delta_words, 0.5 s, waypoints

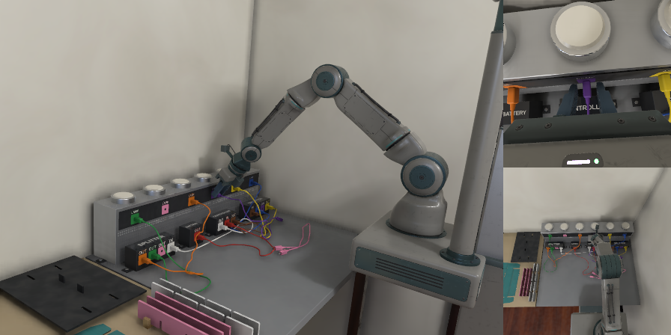R -88 437 1479, -48 82 32, 56 0 83, 30. Camera 573, 2 22 98, 100 -8 0

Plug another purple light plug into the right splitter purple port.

R right 11 up 13 near 4 cw 1
